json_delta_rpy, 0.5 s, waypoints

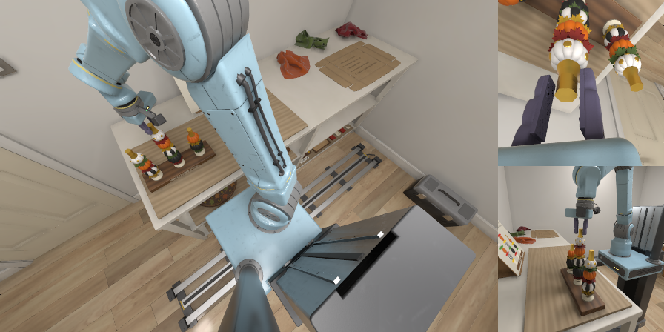R 461 204 283, 0 0 -100, -67 74 0, 27. Camera -8 147 700, 37 -27 -89, -58 -81 0

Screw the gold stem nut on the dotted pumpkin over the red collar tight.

{"arm": {"position": {"x": -4.6, "y": -12.0, "z": 0.0}, "rotation": {"roll": 0.0, "pitch": 0.0, "yaw": 58.4}}}
